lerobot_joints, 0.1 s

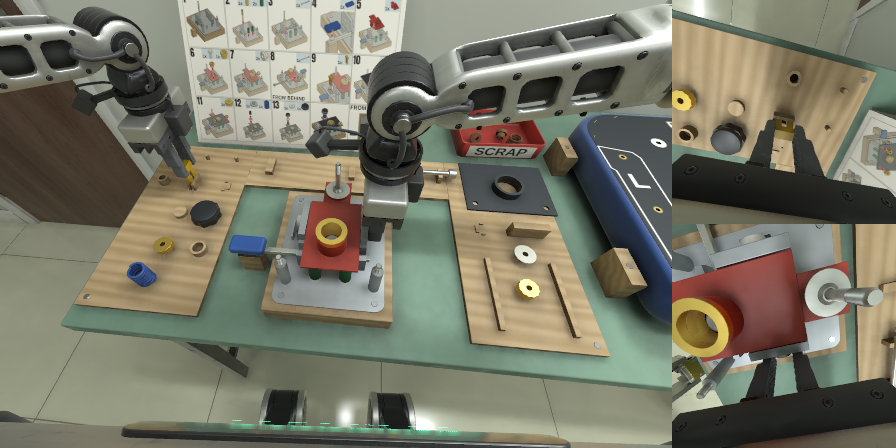R joints 95 25 -106 111 -90 75 0, 367 -50 65, 0 1 -100, 100 -7 0, 22. L joints 91 49 -104 84 -87 77 -59, 502 290 52, 0 -1 -100, 100 -6 0, 23. Torso joints 377. Base. Head 2 55. Camera 112 2 431, 57 2 -82, 3 -100 0
{"right_j1.pos": 95.4, "right_j2.pos": 24.6, "right_j3.pos": -105.5, "right_j4.pos": 111.2, "right_j5.pos": -90.0, "right_j6.pos": 75.4, "right_j7.pos": -0.1, "right_grip.pos": 20, "left_j1.pos": 91.5, "left_j2.pos": 49.1, "left_j3.pos": -104.0, "left_j4.pos": 84.0, "left_j5.pos": -86.9, "left_j6.pos": 77.2, "left_j7.pos": -59.2, "left_grip.pos": 21, "t1.pos": 377.1, "forward.pos": 0.0, "left.pos": 0.0, "turn_left.pos": 0.0, "pan.pos": 1.6, "tilt.pos": 55.0}

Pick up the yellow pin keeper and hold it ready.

{"right_j1.pos": 95.5, "right_j2.pos": 24.6, "right_j3.pos": -105.6, "right_j4.pos": 111.3, "right_j5.pos": -90.1, "right_j6.pos": 75.5, "right_j7.pos": -0.1, "right_grip.pos": 0, "left_j1.pos": 91.5, "left_j2.pos": 49.1, "left_j3.pos": -104.0, "left_j4.pos": 84.0, "left_j5.pos": -87.0, "left_j6.pos": 77.2, "left_j7.pos": -59.2, "left_grip.pos": 0, "t1.pos": 377.1, "forward.pos": 0.0, "left.pos": 0.0, "turn_left.pos": 0.0, "pan.pos": 1.7, "tilt.pos": 54.9}
